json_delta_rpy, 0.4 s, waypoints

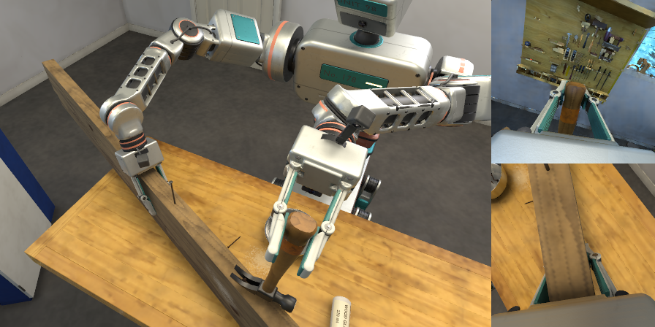R 729 -354 83, 18 37 -91, 93 -38 3, 44. L 922 62 479, 100 5 -5, 5 -99 12, 31. Camera 1112 94 825, -62 -30 -73, -45 89 1

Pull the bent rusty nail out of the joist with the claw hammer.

{"right": {"position": {"x": 2.1, "y": -7.3, "z": -21.1}, "rotation": {"roll": 1.0, "pitch": 1.3, "yaw": 0.7}, "grip": 0.24}, "left": {"position": {"x": -8.2, "y": 77.0, "z": -22.7}, "rotation": {"roll": -13.8, "pitch": -1.9, "yaw": 4.5}, "grip": 0.00}}
